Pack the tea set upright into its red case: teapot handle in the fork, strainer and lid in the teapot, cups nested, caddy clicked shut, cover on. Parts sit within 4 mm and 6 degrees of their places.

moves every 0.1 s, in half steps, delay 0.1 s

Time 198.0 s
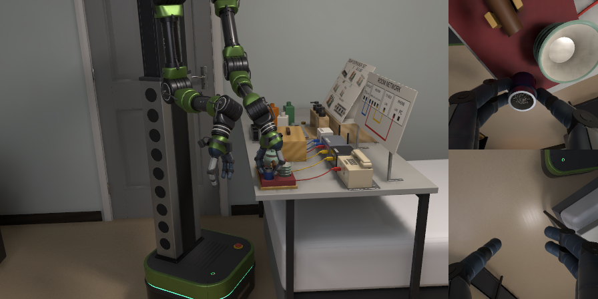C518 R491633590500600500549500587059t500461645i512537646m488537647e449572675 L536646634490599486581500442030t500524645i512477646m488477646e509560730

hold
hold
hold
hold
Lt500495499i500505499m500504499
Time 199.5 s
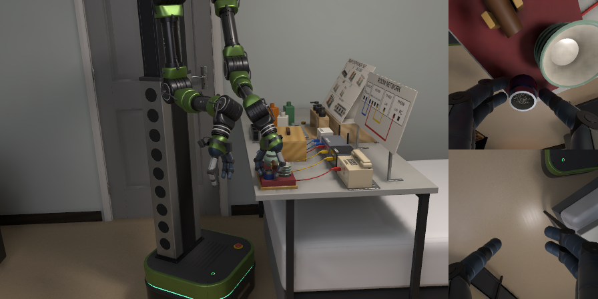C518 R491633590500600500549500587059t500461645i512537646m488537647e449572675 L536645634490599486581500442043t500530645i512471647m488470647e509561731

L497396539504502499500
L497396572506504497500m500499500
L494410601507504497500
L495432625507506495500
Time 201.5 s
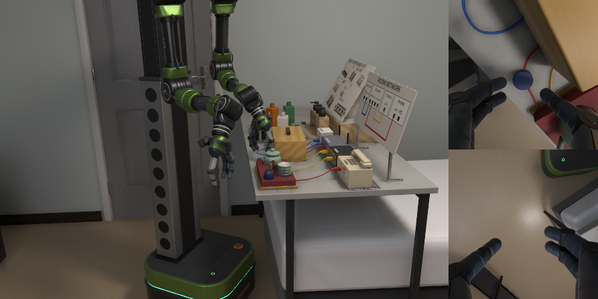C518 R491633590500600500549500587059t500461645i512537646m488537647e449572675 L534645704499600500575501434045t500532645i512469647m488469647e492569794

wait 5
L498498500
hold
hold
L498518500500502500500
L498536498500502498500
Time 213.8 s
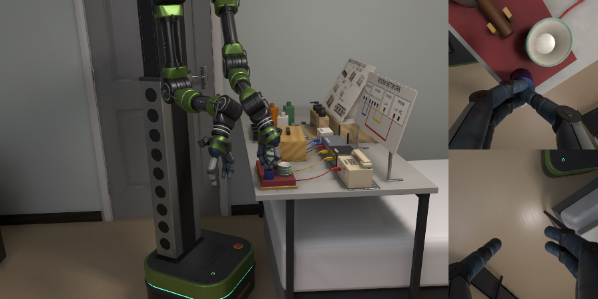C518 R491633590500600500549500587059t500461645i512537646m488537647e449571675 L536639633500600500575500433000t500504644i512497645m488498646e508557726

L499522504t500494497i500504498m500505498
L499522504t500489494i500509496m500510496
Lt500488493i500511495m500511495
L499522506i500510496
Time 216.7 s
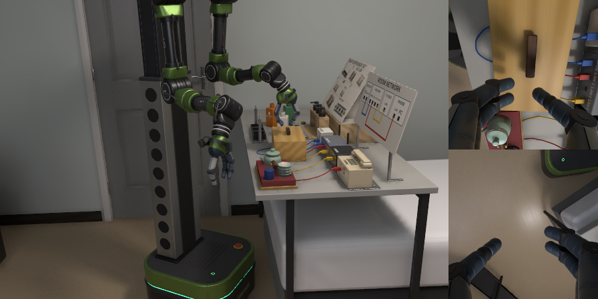C518 R491633590500600500549500587059t500461645i512537646m488537647e449572675 L565621727499600499600501492024t500521645i512480646m488480646e485570787

L512500544502492498500
hold
hold
hold
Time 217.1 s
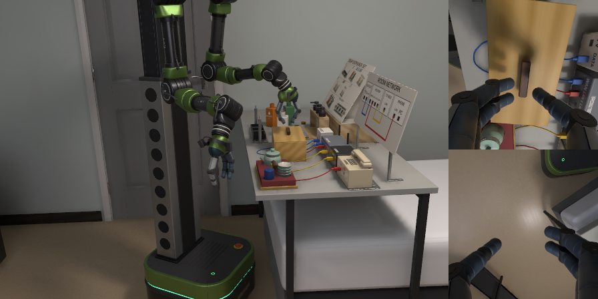C518 R491633590500600500549500587059t500461645i512537646m488537647e449572675 L566621731500600500600500495024t500521645i512480646m488480646e483569788

hold
L498516502
L500534502
L501550504
L500554502
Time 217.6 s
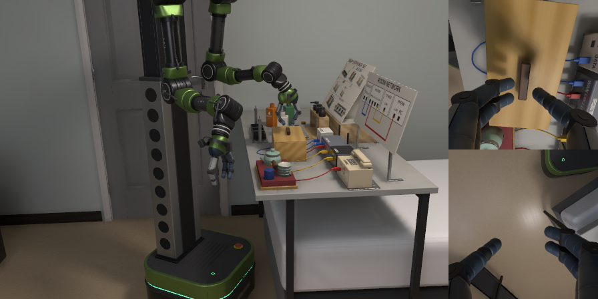C518 R491633590500600500549500587059t500461645i512537646m488537647e449572675 L566625731500600500600500495024t500521645i512480646m488480646e483569788

L498548502
L498538502
L498524502
hold
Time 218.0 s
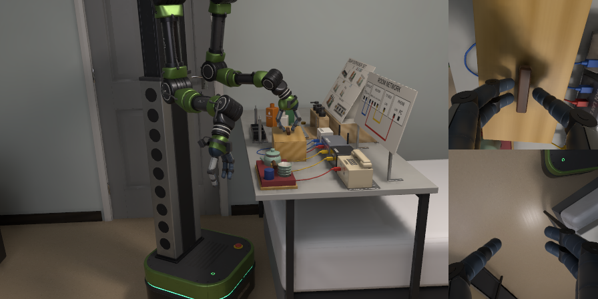C518 R491633590500600500549500587059t500461645i512537646m488537647e449572675 L567631731500600500600500495024t500521645i512480646m488480646e483569788

hold
Lt500497500i500503500m500504500
L498500500t500496500i500504500
Lt500496500m500504500
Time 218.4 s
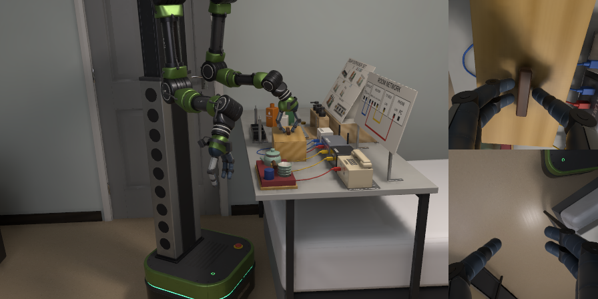C518 R491633590500600500549500587059t500461645i512537646m488537647e449572675 L567632731500600500600500495018t500518645i512482646m488483646e483569788

Lt500496500i500504500m500504500
Lt500496500i500504500m500504500
Lt500496500i500504500m500505500
Lt500501500i500504500m500499500
Lt500489495i500507497m500508496
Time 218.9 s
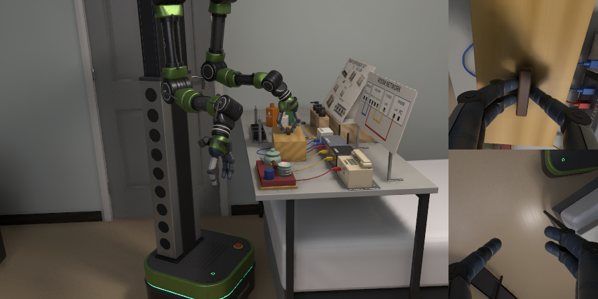C518 R491633590500600500549500587059t500461645i512537646m488537647e449572675 L566632731500600500600500495013t500516645i512486647m488486646e483569788

Lt500478489i500516493m500517492
Lt500470483i500522489m500524489
L498492502
L498464500
L497430496t500473484
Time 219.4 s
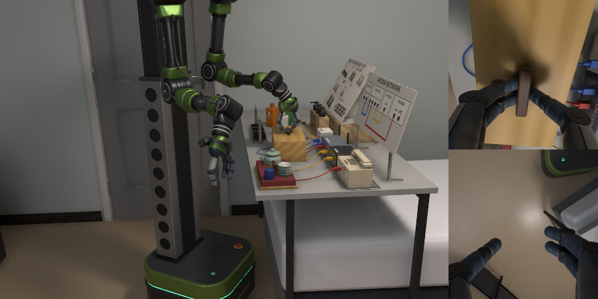C518 R491633590500600500549500587059t500461645i512537646m488537647e449572675 L566632731500600500600500495010t500514644i512487646m488487646e483569788

L495392483t500473485i500522489m500523489
L487370466500498500500
L481368441
L472380418500496500500
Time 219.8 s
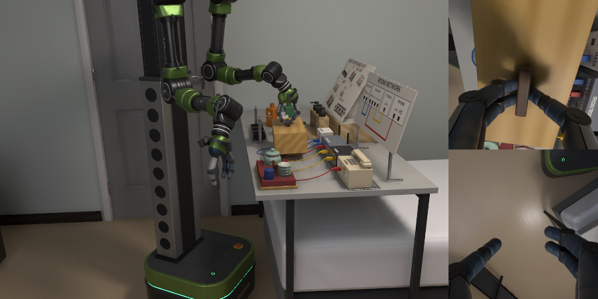C518 R491633590500600500549500587059t500461645i512537646m488537647e449572675 L565614727500600500600500495010t500513644i512487646m488487646e486570787

L466402392
L458424376500496502500
L454448364500496502500
L453466356500496502500
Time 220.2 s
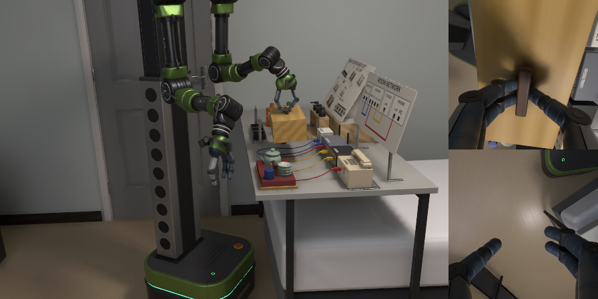C518 R491633590500600500549500587059t500461645i512537646m488537647e449572675 L560602710500600500600500497010t500513644i512487646m488487646e496571778

L452480354
L452488352498496500500
L450494353498496500500
L450498353498496500500
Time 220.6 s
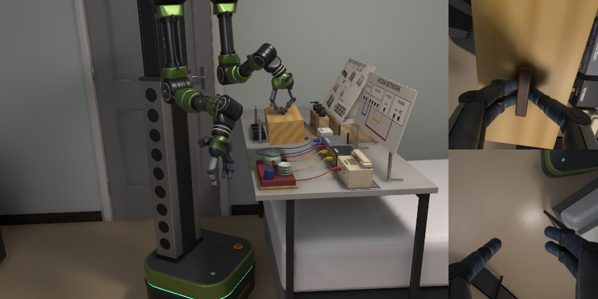C518 R491633590500600500549500587059t500461645i512537646m488537647e449572675 L553600687500600501600500499010t500513644i512487646m488487646e504571763

L450500355498496500500
L453504358498496500500
L458512374
L466518394
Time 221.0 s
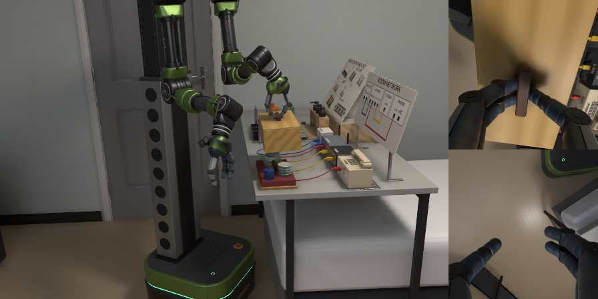C518 R491633590500600500549500587059t500461645i512537646m488537647e449572675 L546601665500600500600500501010t500513644i512487646m488487646e507567745

L477514431498498500500
hold
L494500489
Lt500474486m500524488
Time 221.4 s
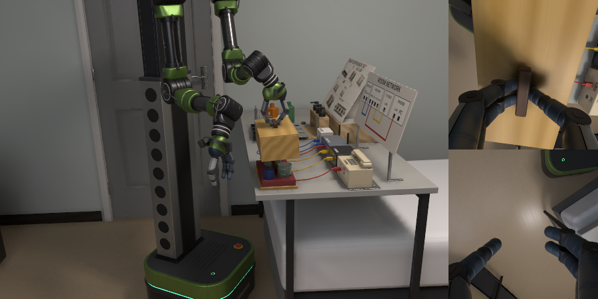C518 R491633590500600500549500587059t500461645i512537646m488537647e449572675 L543603656500600500600500502010t500513644i512487646m488487646e507564738

hold
hold
L500508502500500502500
L503520504499500506500
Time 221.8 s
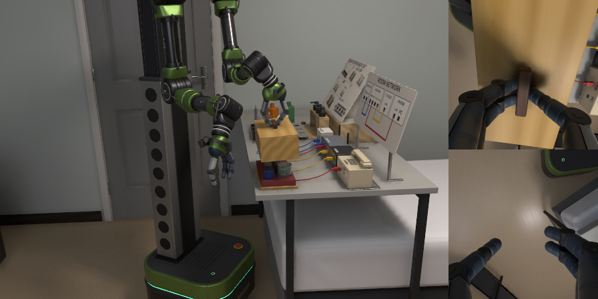C518 R491633590500600500549500587059t500461645i512537646m488537647e449572675 L543603656500600500600500502010t500513644i512487646m488487646e507564738

L503536504500500508500
L503548504498498511500
L501562504500498508500
L501570504
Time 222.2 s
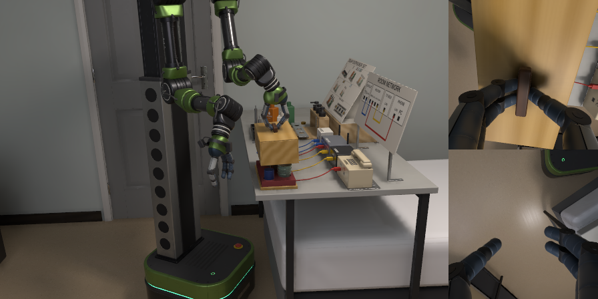C518 R491633590500600500549500587059t500461645i512537646m488537647e449572675 L544610656495600500600505503010t500513644i512487646m488487646e508564739

L498574502
L498572502
L498566502
L498556502
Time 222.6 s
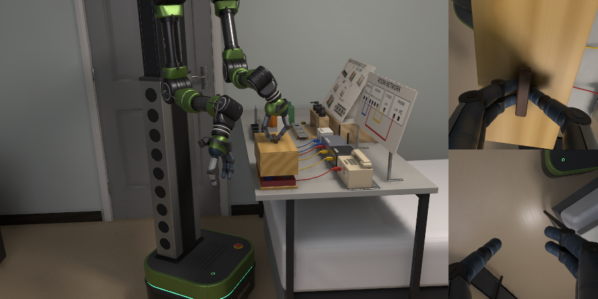C518 R491633590500600500549500587059t500461645i512537646m488537647e449572675 L544621656494600500600506503010t500513644i512487646m488487646e508564739

L499544504t500475487i500523488
L500534502
hold
hold
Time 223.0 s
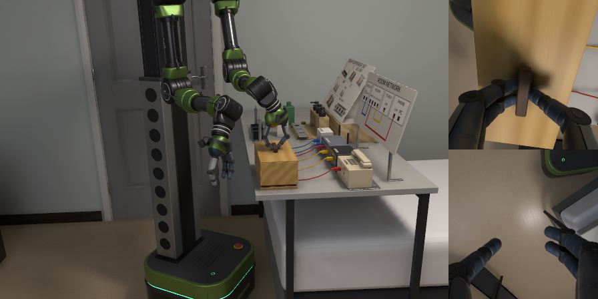C518 R491633590500600500549500587059t500461645i512537646m488537647e449572675 L544628656494600500600506503010t500513644i512487646m488487646e508564739

L498500502
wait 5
L499498504
hold
hold
hold
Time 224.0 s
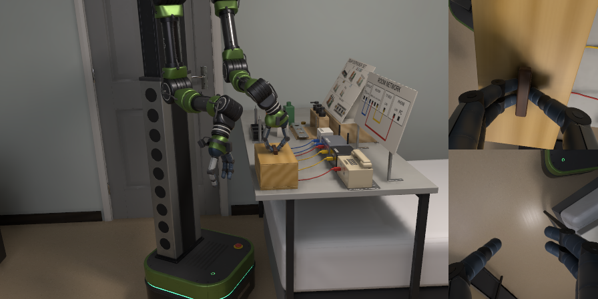C518 R491633590500600500549500587059t500461645i512537646m488537647e449572675 L544629656494600500600506503011t500514644i512486646m488486647e508564739

L498498502t500481491i500518491m500519491
Lt500493498i500506498m500507498
Lt500501500i500499500m500499500
Lt500502500i500498500m500498500
Lt500502500i500498500m500498500
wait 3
L501494504
L499474504
L497450507t500503500i500496500m500496500
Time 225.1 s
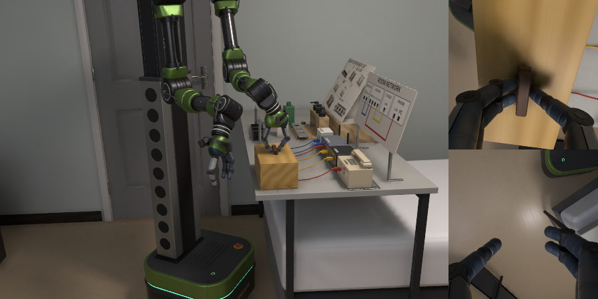C518 R491633590500600500549500587059t500461645i512537646m488537647e449572675 L544629656494600500600506503016t500517645i512484646m488484647e508564739

L492420520t500513500i500487500m500487500
L483402542t500521501i500479500m500479500
L473406572
L463422598
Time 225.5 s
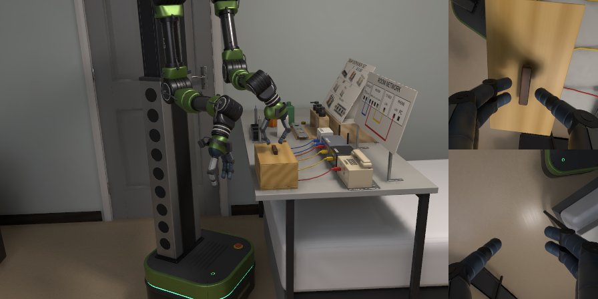C518 R491633590500600501549499587059t500461645i512537646m488537647e449572675 L542618659494600499600506503046t500532645i512469647m488469647e506566744

L461450607t500504500
L464472600
L475486572
hold
